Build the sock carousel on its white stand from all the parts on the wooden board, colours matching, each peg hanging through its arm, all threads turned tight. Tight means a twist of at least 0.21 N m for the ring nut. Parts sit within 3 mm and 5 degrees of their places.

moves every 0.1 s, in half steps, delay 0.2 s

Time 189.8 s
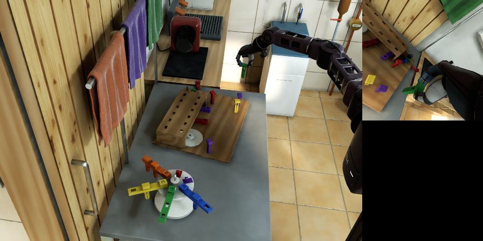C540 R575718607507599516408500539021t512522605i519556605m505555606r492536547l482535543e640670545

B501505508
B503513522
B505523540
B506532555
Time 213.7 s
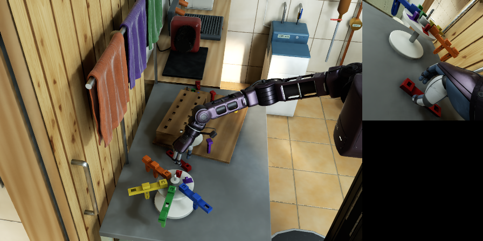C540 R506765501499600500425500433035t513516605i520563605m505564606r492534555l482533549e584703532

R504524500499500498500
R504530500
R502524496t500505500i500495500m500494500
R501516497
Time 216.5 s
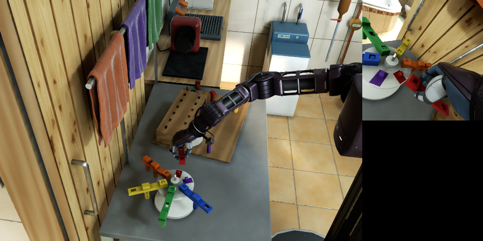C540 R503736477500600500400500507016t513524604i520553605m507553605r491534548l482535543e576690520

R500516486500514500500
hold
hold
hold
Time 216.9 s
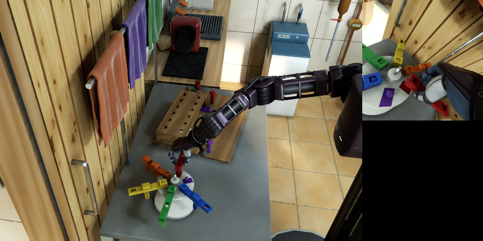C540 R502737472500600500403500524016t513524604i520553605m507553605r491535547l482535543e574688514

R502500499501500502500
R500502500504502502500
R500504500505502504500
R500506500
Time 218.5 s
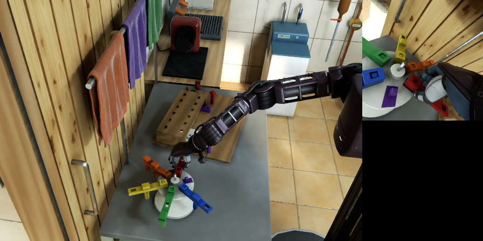C540 R502743472498600502403498526016t514524604i520553605m507553605r491535547l482535543e575691512

R502508499
hold
hold
hold
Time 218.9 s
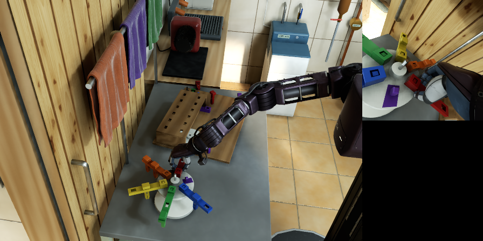C540 R502745472498600502403497526016t514524604i520553605m507553605r491535547l482535543e575692512

hold
Rt502515496i499493498m498492497
Rt501500500i500499500m500499500
Rt500498500i500502500m500502500
Rt500496500i500504500m501504500
Rt499492499i500509499m500509499r500500501l500500501
Rt499492500i499508500r500499505l501497503
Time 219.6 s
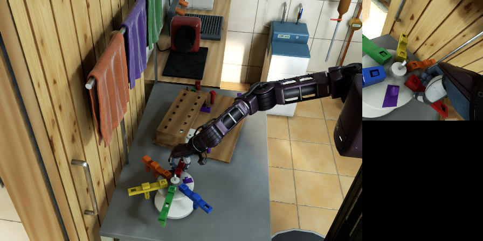C540 R502745472498600502403498526020t514522605i521554606m506555606r491535547l482535543e575692512

Rt499493500i499505500m499505500r500499504l500499503
Rt499497500m499501500l500499505
Rt500501500r500500502l500500504
Rt500502500
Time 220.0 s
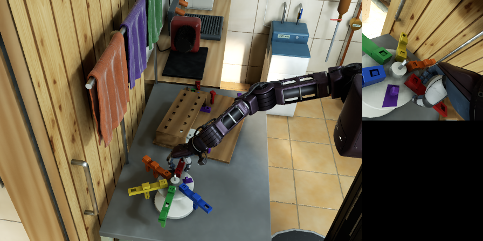C540 R502745472498600502403498526035t513514604i520562605m506562605r492534551l482534545e575692512

R502496499t500502500r500500502l501499502
Rr500500502l500500501
Rt500501500
Rr500500502l500500501
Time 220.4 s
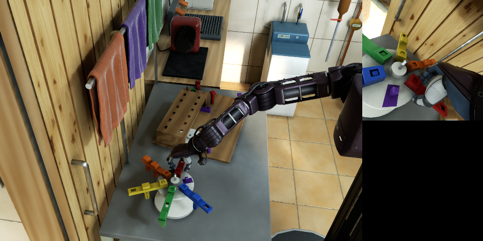C540 R502745472498600503403497526033t513516604i520562605m506562605r492534553l482533549e575692512

hold
R502496499
R502484499
R502468499
R502460499t500506499i500496499m500497499l501500499
R502464499t500502500i500498500m500498500
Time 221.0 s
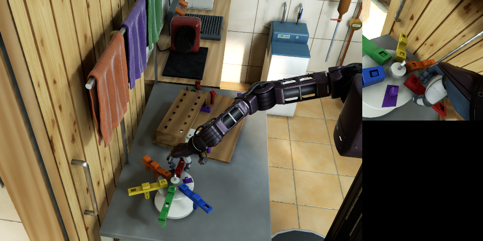C540 R502744472498600503403498526033t513517604i520562605m506562605r492534555l482533550e575692512

R502478499t500508499i500496499m500496499r500500499
Rt500498500i500501500m500501500r500500501
Ri500501500m500501500
Rt500496501m500501501r500500501l500500501
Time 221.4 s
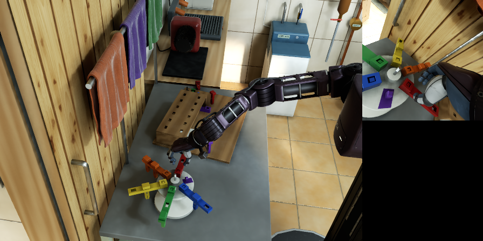C540 R502737472498600502403497526027t513520604i520560605m506560605r492534555l482533550e574689513

hold
B500498500
B500490500
B500479500
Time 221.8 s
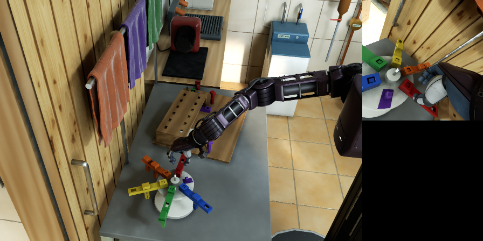C540 R502737472498600502403497526030t513518604i520560605m506560605r492534556l482533550e574689513

B500467500
B499458500
B499449500
B499442500
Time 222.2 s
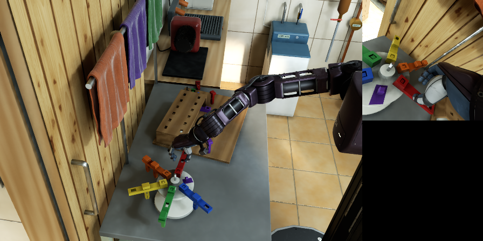C540 R503737479498600503403497526029t513518605i520560605m506560605r492534556l482533550e575689520

B499437500
B499435500
B499434500
B500435501
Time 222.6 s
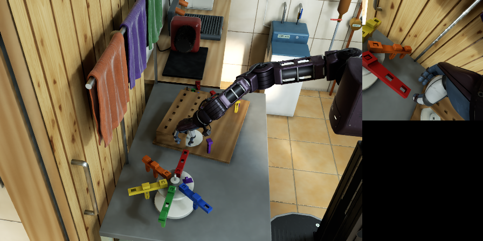C540 R507737505498600503403497526029t513518605i520560605m506560605r492534556l482533550e580689550

B500438501
B499443500
B499451500
B499460500
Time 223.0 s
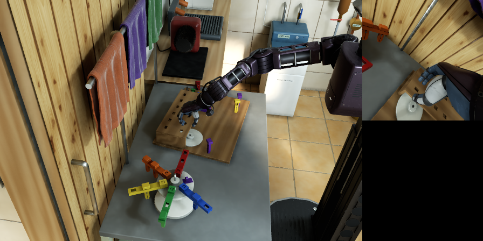C540 R511737531498600502403498525029t513518605i520560605m506560605r492534556l482533550e584689575

B500469500
B500480500
hold
hold
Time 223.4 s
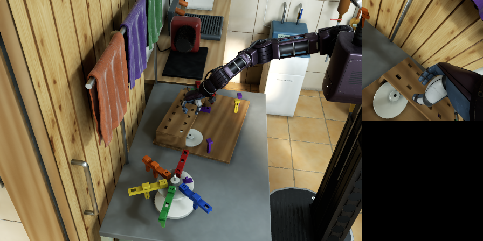C540 R514737546498600502403498525029t513518605i520560605m506560605r492534556l482533550e586689586

hold
hold
hold
hold
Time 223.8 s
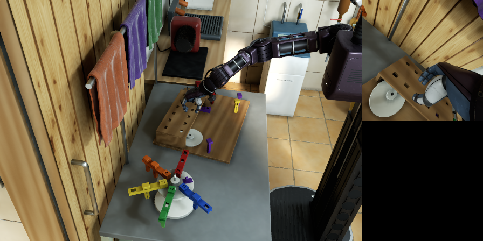C540 R514737546498600503403497525029t513518605i520560605m506560605r492534556l482533550e586689588

hold
hold
hold
R504504521500498500500
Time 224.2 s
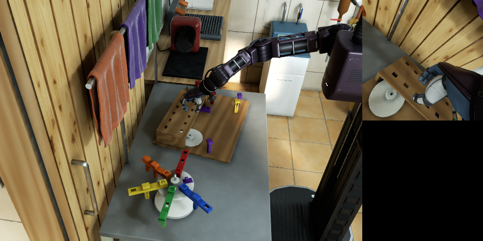C540 R514737547498600502403498525029t513518605i520560605m506560605r492534556l482533550e586689588

R508508550500496500500
R511514581500492500500
R513518598499490498500
R514522612499488498500
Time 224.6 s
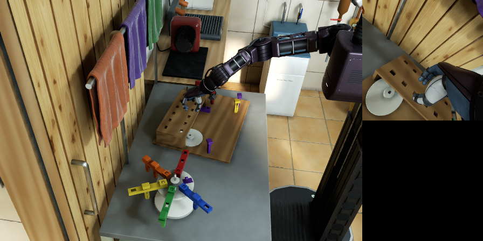C540 R514738551498600503403497524029t513518605i520560605m506560605r492534556l482533550e587690593

R516522615499488498500e538504597
R516522618500488500500e543500594
R515522616500490500500e545502583
R515524616499490498500e543502572
